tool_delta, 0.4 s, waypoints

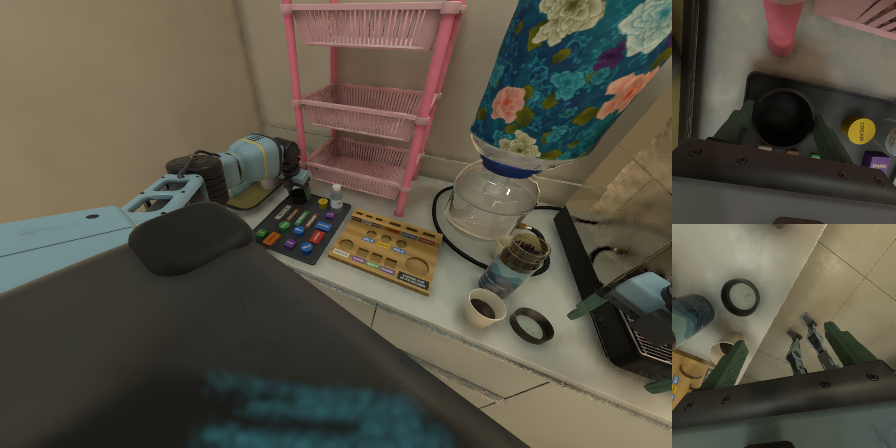R 443 386 128, 0 100 0, 30 0 -95, 100. L -144 513 721, 9 97 24, 91 2 -42, 73. Base. Head 39 43. Camera 548, 0 68 73, 100 0 0

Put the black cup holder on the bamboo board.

R500500500500500500500 L513499454500500500497 B500500500
